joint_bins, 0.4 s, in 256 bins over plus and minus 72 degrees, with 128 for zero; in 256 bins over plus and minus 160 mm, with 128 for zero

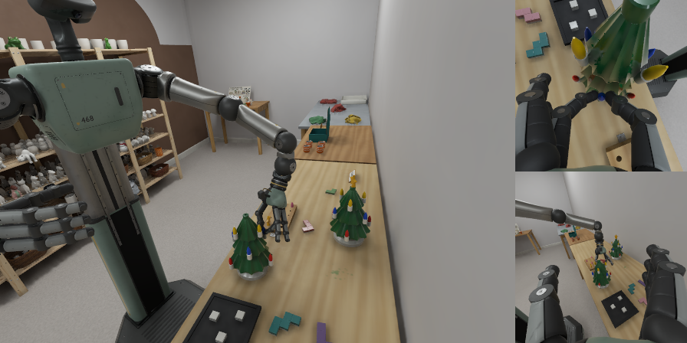R joints 21 64 -7 94 -63 50 132, 534 -281 492, 22 97 -11, 97 -23 -3, 126, tips 0 -75 145, 23 74 147, 0 74 147, -23 74 147. L joints 68 26 -87 42 -68 25 94, 613 171 146, -11 -54 -84, -98 19 0, 8, tips 0 14 145, 23 -79 145, 0 -11 147, -23 -86 142. Torso joints 925. Base. Camera 1010 -387 688, -53 73 -42, 83 55 -9

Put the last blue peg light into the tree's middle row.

128 128 128 128 128 128 128 255 128 128 128 128 128 128 128 128 128 128 128 128 128 128 128 128 128 128 128 23 128 133 130 128 128 128 128 121 131 128 128 129 128 128 128 128
